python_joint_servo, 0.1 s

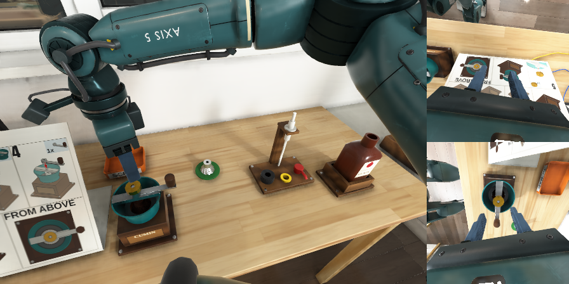R joints 116 -6 -103 80 -61 80 -34, 391 112 219, -1 0 -100, 91 41 -1, 54. L joints 114 96 -95 131 -79 106 -144, 283 386 209, 1 0 -100, 0 100 0, 48. Torso joints 383. Base. Head -8 41. Camera 113 -11 499, 75 -10 -66, -14 -99 0
right.servo_j([2.028, -0.100, -1.801, 1.404, -1.062, 1.399, -0.590])
right.gripper.move(0.054)
left.servo_j([1.993, 1.680, -1.658, 2.281, -1.386, 1.847, -2.513])
left.gripper.move(0.048)
torso.move(0.383)
base.move(0.000, 0.000, 0.000)
head.move(-0.137, 0.715)

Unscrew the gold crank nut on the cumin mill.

right.servo_j([2.027, -0.117, -1.842, 1.401, -1.050, 1.353, -0.439])
left.servo_j([1.992, 1.680, -1.658, 2.282, -1.387, 1.849, -2.512])
